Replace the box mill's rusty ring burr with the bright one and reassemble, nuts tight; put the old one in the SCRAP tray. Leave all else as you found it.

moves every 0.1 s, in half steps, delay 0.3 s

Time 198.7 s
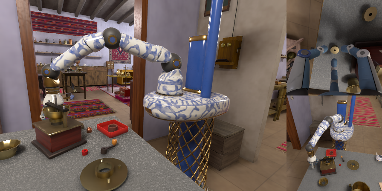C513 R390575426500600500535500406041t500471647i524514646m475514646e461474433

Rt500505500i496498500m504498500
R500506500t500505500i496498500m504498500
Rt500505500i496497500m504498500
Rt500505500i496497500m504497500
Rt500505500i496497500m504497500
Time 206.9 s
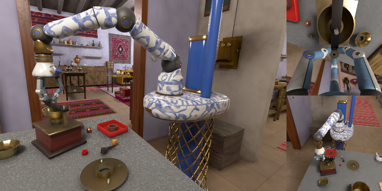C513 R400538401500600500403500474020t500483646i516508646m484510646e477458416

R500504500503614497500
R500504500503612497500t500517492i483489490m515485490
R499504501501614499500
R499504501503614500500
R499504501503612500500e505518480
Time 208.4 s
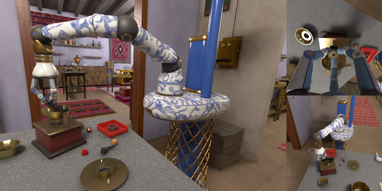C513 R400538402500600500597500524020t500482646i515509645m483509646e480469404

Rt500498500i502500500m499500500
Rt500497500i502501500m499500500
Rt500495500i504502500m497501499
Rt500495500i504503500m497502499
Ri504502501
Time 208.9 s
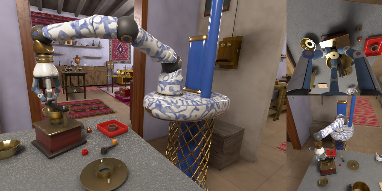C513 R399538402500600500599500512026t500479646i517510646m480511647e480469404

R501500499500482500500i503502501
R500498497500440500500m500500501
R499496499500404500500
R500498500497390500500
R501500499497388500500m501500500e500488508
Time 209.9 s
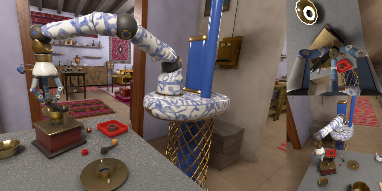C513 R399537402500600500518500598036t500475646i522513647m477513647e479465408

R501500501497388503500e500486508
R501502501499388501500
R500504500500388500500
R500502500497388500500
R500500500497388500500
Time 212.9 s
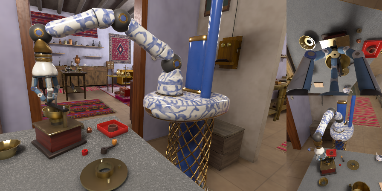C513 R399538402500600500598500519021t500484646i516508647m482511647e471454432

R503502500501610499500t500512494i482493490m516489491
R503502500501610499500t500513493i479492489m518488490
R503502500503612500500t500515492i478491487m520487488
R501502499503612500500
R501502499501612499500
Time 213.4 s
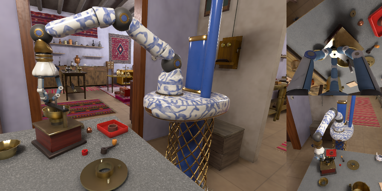C513 R400538402500600500579500439020t500485646i516508647m482510646e473454427

R501502499501612499500e509506476
R501502499501612499500
R500502497501610499500
R500502497501612499500
R500502497501612499500
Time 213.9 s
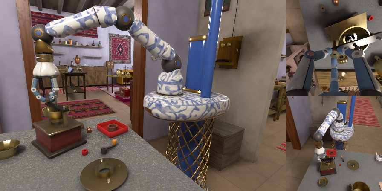C513 R400538402500600500486500401019t500485646i515508646m482510646e476455422

R499502499501610499500e507512477
R499502499501610499500i478492488
R499502499501612499500
R497502500501610499500
R497502500503612497500
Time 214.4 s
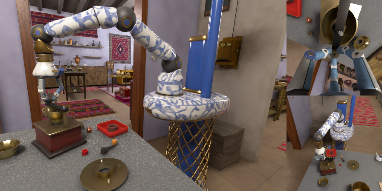C513 R400538401500600500407500463019t500484646i515508646m482509646e478457416

R497502500501612499500
R499502501501612499500e506514481
R499502501501612499500
R499502501503612500500
R500502503503612500500m521489489
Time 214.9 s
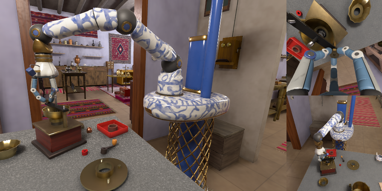C513 R400538401500600500421500562019t500484646i515508646m482509646e479461412

R500502503501612499500
R500502503501610499500
R500502503501612499500e502516486
R500502503501612499500
R502502504501610499500
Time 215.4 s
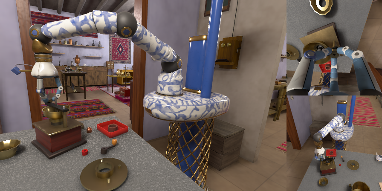C513 R399538401500600500514500599019t500484646i514508646m482509646e479464408

R503502503501610499500
R501502501501612499500e504516487
R501502501501596499500t500509496i487495494m514493494
R503502500501554499500t500501499i498499499m503499499
R503502500501518499500t500499500i501500500m499500500
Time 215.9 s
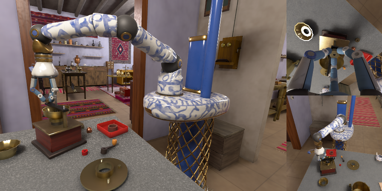C513 R399538402500600499593500537019t500485646i514508646m482510646e480468405

Rt500499500i501501500
R500504500t500499500m498501500
Rt500498500i501502500m498501500
R500502500t500492500i506505500m495503500
Ri507505500m496503500
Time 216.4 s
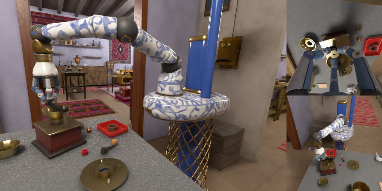C513 R399538402500600500599500513024t500482647i517509647m480510647e480470404

R500502500500496500500t500495500i504503500m499501500
R500502500499462501500
R500502500499418501500
R500500500499394501500
R500500500499388501500
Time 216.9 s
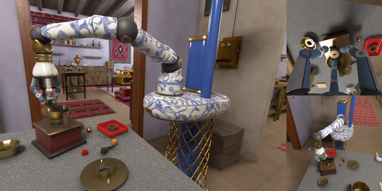C513 R399538402500600500597500525037t500474647i523513647m477513647e480469405

R500502500499388501500e500486508
R500502500499390501500
R500502500499388501500
R501502501499386501500
R501502501497386500500e498488511
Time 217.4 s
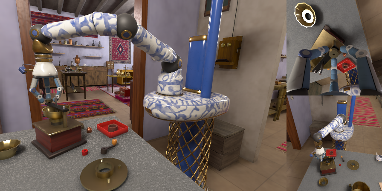C513 R399538401500600500529500596037t500474647i523513647m477513647e479465408

R500500500497388500500
R500502500499390501500
R500502500499388501500
R500502500499388501500
R500502500497388500500
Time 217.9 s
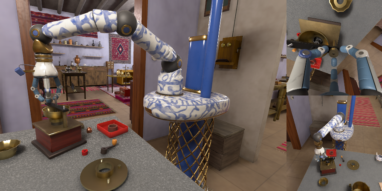C513 R399538402500600500430500572037t500474647i523513647m477513647e479461411

R500500500497390500500e494492516
R499500501499388501500
R500502500499386501500
R500502500499388501500
R500502500499390501500
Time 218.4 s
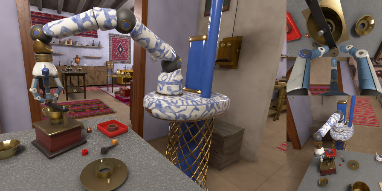C513 R399538402500600500403500475037t500474647i523513647m477513647e477458416

R500502500499388501500
R500500500499388501500
R501502501500386500500e495496514
R501502501500388500500
R500502500497388500500
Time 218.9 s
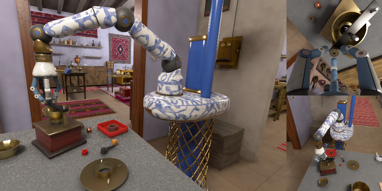C513 R399538402500600500475500403037t500474647i523513647m477513647e475456422

R499502501497388500500
R500502500499388501500
R501500499499388501500
R500500500499388501500t500502500i498499500m502499500e495494514
R499502501497388500500t500505500i495497500m505498500
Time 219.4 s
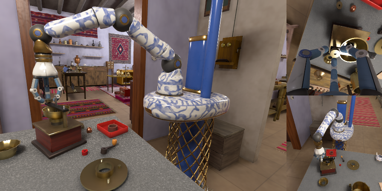C513 R399538402500600500572500431037t500474647i523513647m477513647e473455427

R500504500497392500500t500505500m505498500
R500502500499426501500t500505500i495497500m505497500
R500500500499470501500t500505500i495497500m505497500
Rt500505500i495497499m501500499
Rt500505500i499499499
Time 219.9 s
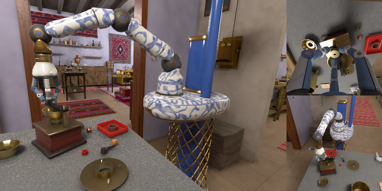C513 R399538402500600500598500518026t500479647i518511647m481511647e471454431

Rt500502499i495497498m507497498
R501502501500506500500t500508496i487492494m515491494
R501502501500514500500t500513493i480488489m522487489
R500502500501546499500t500516492i478488487m523487487
R500502500501584499500i478490487m522487486
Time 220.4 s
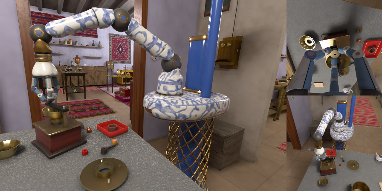C513 R399538402500600500598500519021t500483647i516509647m483510647e471454431

R500502500503606500500t500515492
R501502501503612500500i478491487m521486487e513502474
R500502500501612499500i477491487
R501502499501610499500
R500502500501612499500
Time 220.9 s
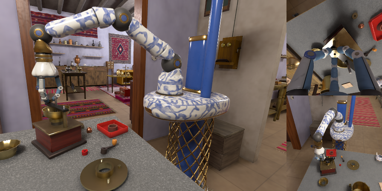C513 R399538402500600500584500446019t500484646i516508647m484510647e473454427

R500502500501610499500
R499502499503610500500
R499502499503612500500i477492487
R499502499501612499500e509508476
R499502499501612499500
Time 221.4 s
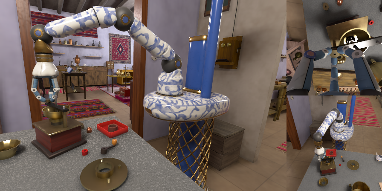C513 R400538402500600500496500400019t500484646i516508647m484510647e475455422

R499502499501610499500
R499502499501612499500
R497502500501612499500i477493488
R497502500501610499500
R497502500501610499500e506514478
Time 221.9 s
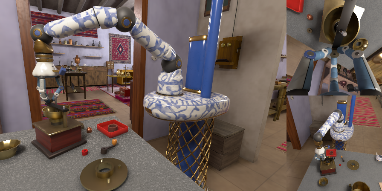C513 R400538401500600500411500454019t500484646i516508647m483509647e477457417

R497502500503612500500
R499504501503612500500
R497504503501612499500
R497502503501610499500
R499502501501610499500
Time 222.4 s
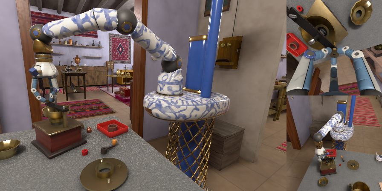C513 R400538401500600500416500555019t500483646i515508647m483508647e479461412

R500504503501610499500e505516483
R500504503501612499500
R500502503503612500500
R500502503503612500500
R500504503501612499500
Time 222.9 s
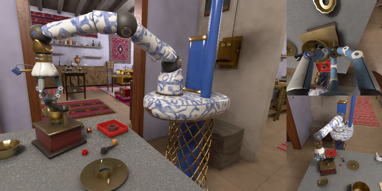C513 R399538401500600500505500600019t500483646i515508647m482508647e479465408

R501504501501612499500
R501502501501612499500e504516487
R501502501501610499500t500514493i482493491m520490490
R500502500501576499500t500506498i492497497m509496497
R500504500501534499500t500499500i500499500m500499500
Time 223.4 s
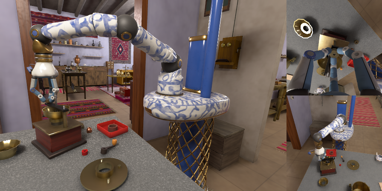C513 R399538402500600500589500545019t500484646i514509646m482508647e480468405

Ri501500500m499500500
Rt500498499i501501499m499500499
Rt500498499i501502499m498500499
Rt500495500i503503499m497502499
Rt500494501i507504500m495504500
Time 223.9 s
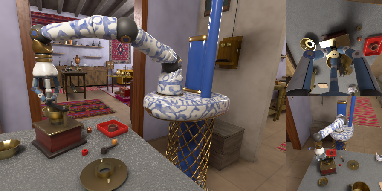C513 R399538402501600500599499511024t500482646i517509647m480509648e480470404

Rt500495501i505503500m498503500
R500500500499490501500
R500500500499448501500i501500500
R501500499499408501500t500499500
R500502500499390501500m501500500e502488507
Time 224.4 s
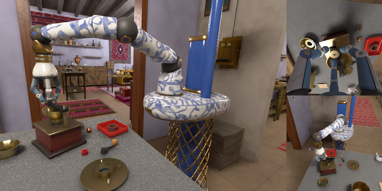C513 R399538402500600500599500515036t500475647i522513646m477513647e480469404

R500502500499388501500
R500502500499388501500
R500502503499388501500
R501502501499388501500
R500502500499388501500e499488510
